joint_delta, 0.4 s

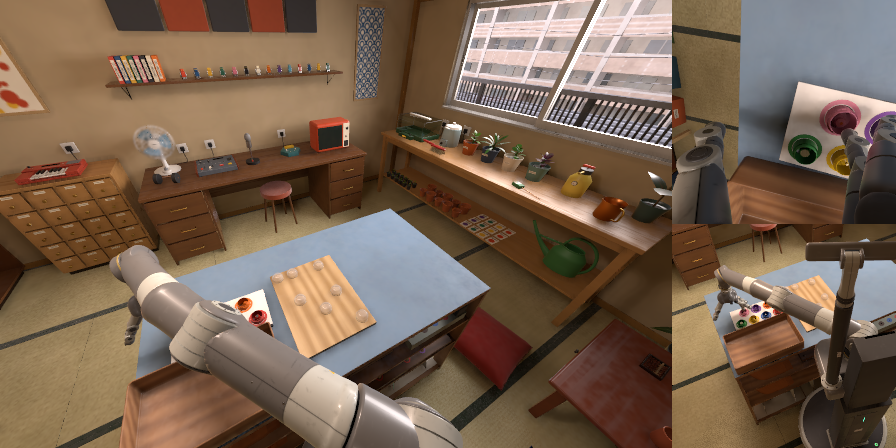R joints -55 75 -32 34 14 89 79, 584 585 92, -5 13 -99, 34 -93 -14, 152, tips 0 -93 176, 30 122 159, 0 91 178, -30 125 157. Torso joints 790. Base. Camera 24 135 853, 77 -20 -61, -25 -97 0

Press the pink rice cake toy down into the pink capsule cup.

R501514505499507482506500t500501500i500503498r500500500
